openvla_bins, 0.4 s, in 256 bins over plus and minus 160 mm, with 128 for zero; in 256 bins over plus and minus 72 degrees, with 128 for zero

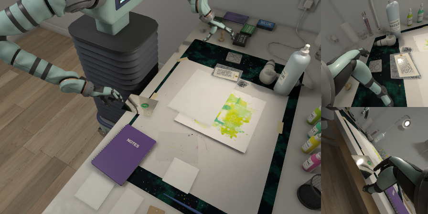R -198 -19 977, 39 64 66, 92 -26 -29, 34, tips 13 7 105, 13 71 105, 5 37 63. L 286 -321 1109, 6 87 49, -100 8 -1, 81, tips 13 31 89, 18 -110 90, 4 -111 91. Camera 776, -1 -63 -78

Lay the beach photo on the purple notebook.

137 110 142 125 155 127 49 128 132 128 128 121 128 128 128 127 128 128 128 128 128 128 255 128 128 128 128 128 128 128 128 128
